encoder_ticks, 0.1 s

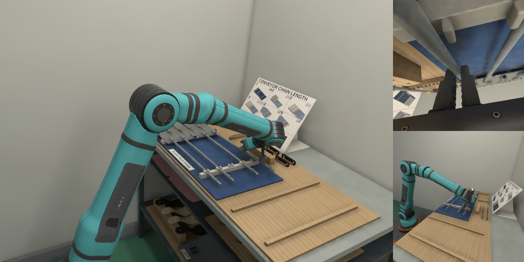R joints -25 19 95 51 73 -107, 682 478 59, -29 68 -67, -92 -39 0, 9. Camera 266 -774 705, 14 90 -40, 99 -13 7
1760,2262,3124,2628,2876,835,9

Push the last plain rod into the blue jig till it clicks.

1753,2262,3123,2631,2872,838,0
